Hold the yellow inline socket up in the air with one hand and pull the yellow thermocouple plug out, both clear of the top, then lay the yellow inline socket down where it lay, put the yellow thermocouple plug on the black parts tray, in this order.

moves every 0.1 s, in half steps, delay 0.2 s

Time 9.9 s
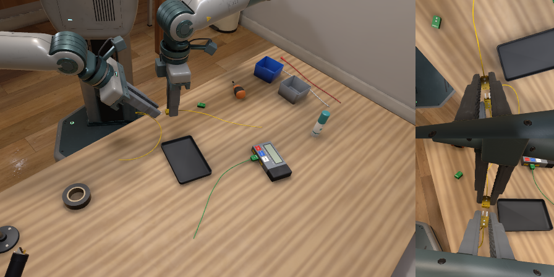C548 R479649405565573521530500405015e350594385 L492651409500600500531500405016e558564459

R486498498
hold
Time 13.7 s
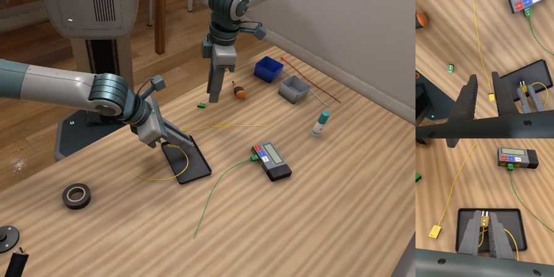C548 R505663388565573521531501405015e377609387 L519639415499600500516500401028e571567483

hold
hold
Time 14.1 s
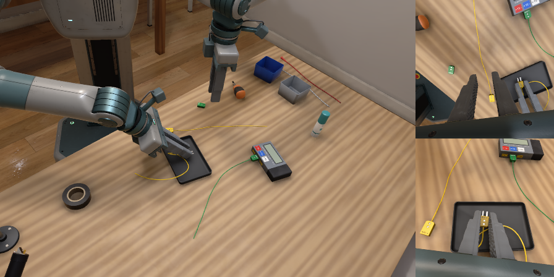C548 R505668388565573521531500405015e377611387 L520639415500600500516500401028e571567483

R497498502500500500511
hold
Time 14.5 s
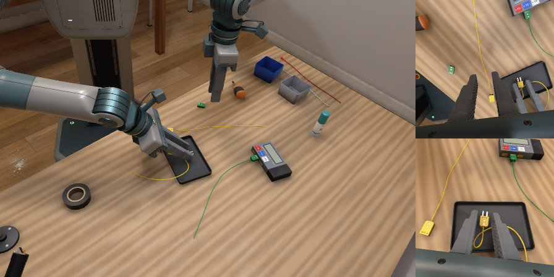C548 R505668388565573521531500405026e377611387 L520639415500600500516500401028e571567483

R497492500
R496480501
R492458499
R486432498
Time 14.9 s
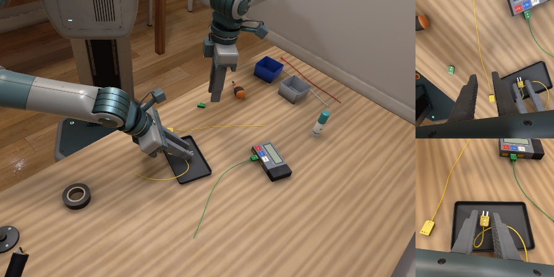C548 R505668388565573521531500405026e377611387 L520639415500600500516500401028e571567483

R476412495
R466402490
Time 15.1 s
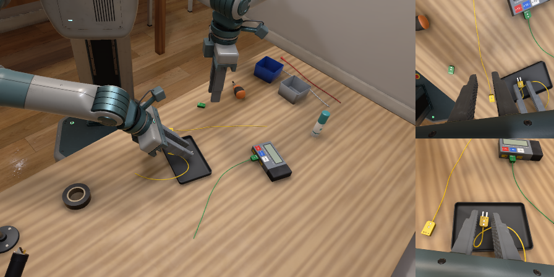C548 R505664388565573521531500405026e376608386 L520639415500600500516500401028e571567483

R455400489
R448404486e455446496
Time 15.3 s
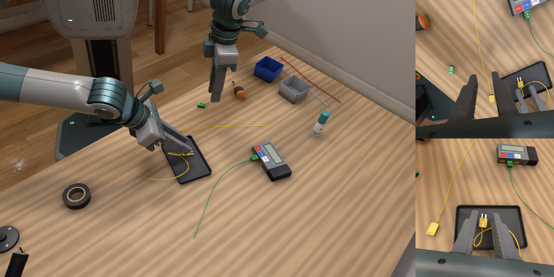C548 R503657387565573521530500405026e374604386 L520639415500600500516500401028e571567483

R452418488
R461434491
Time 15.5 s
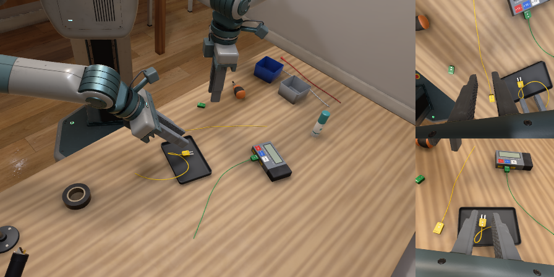C548 R499649386565573521530500405026e370599385 L520639415500600500516500401028e571567483

R474458494
R485476496
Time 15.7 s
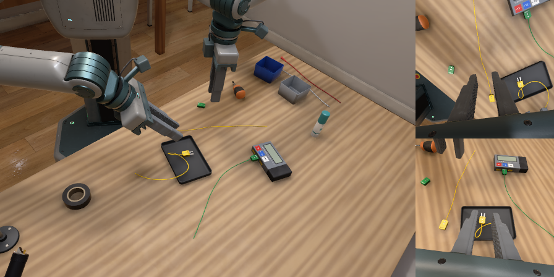C548 R495643385565573521530500405026e367595385 L519639415500600500516500401028e571567483

R493490500500500500500
hold
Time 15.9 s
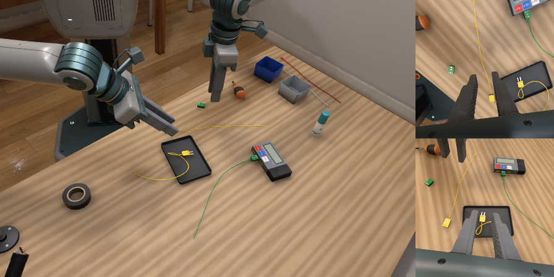C548 R494640384565573521530500405026e366594385 L519639415500600500516500401028e571567483

hold
hold
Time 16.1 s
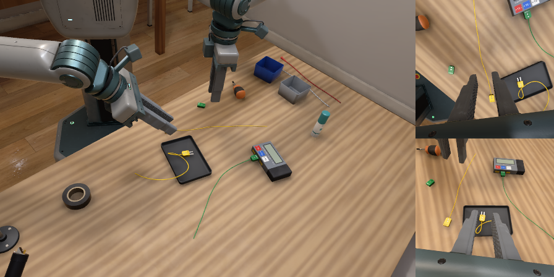C548 R493639384565573521530500405026e366594385 L520639415500600500516500401028e571567483

hold
hold
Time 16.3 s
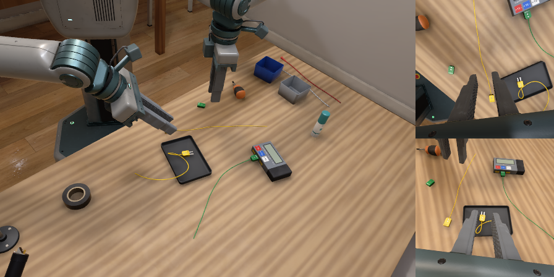C548 R493639384565573521530500405026e366594385 L520639415500600500516500401028e571567483

hold
hold
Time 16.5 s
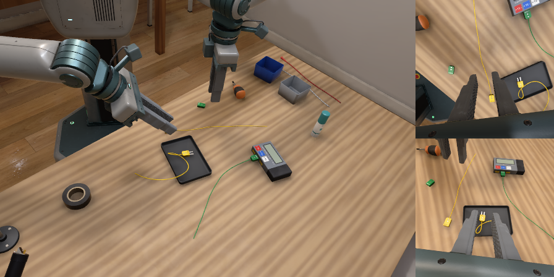C548 R493639384565573521530500405026e366594385 L520639415500600500516500401028e571567483

hold
hold
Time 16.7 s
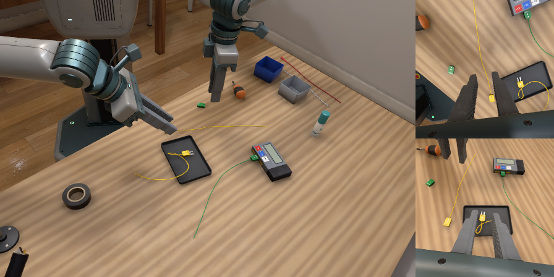C548 R493639384565573521530500405026e366594385 L520639415500600500516500401028e571567483

hold
hold
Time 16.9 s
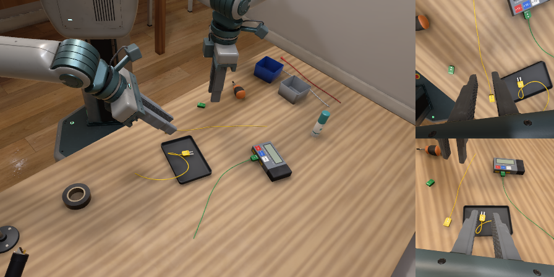C548 R493639384565573521530500405026e366594385 L520639415500600500516500401028e571567483

done
